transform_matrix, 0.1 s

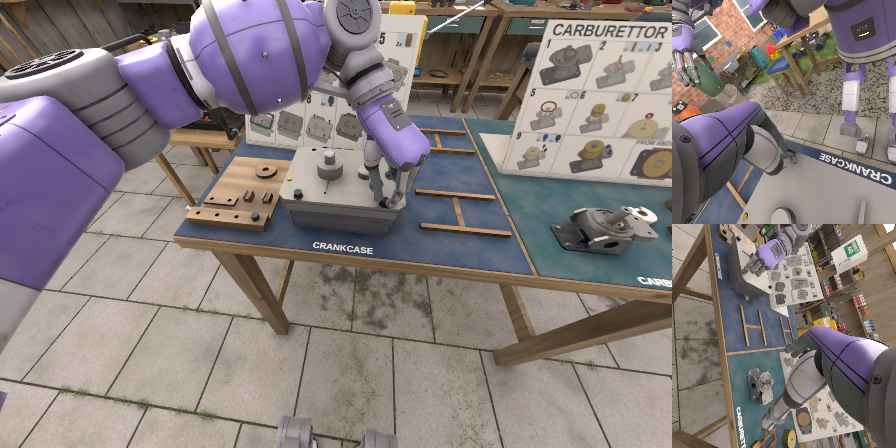R 348 -385 242, 27 -32 -91, 76 64 0, 96, tips 15 -12 123, 21 106 124, 4 106 125, -13 107 122. L 457 -35 103, -5 -5 -100, 65 76 -7, 0, tips 20 -37 124, 16 -57 125, 7 -45 63, -11 -43 56. Base. Camera 186 10 356, 63 8 -77, 13 -99 0
right matrix: -0.584 0.764 0.273 0.348 0.693 0.645 -0.323 -0.385 -0.423 0.000 -0.906 0.242; gripper: 0.096; thumb: 0.015 -0.012 0.123; index: 0.021 0.106 0.124; middle: 0.004 0.106 0.125; ring: -0.013 0.107 0.122
left matrix: -0.759 0.650 -0.048 0.457 0.651 0.757 -0.050 -0.035 0.004 -0.069 -0.998 0.103; gripper: 0.000; thumb: 0.020 -0.037 0.124; index: 0.016 -0.057 0.125; middle: 0.007 -0.045 0.063; ring: -0.011 -0.043 0.056
base: 0.000 0.000 0.000

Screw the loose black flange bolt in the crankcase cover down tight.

right matrix: -0.584 0.764 0.273 0.348 0.693 0.645 -0.322 -0.386 -0.423 0.001 -0.906 0.242
left matrix: -0.631 0.775 -0.045 0.455 0.776 0.630 -0.030 -0.036 0.005 -0.054 -0.999 0.104; thumb: 0.019 -0.073 0.104; index: 0.025 -0.018 0.101; ring: -0.010 -0.042 0.056
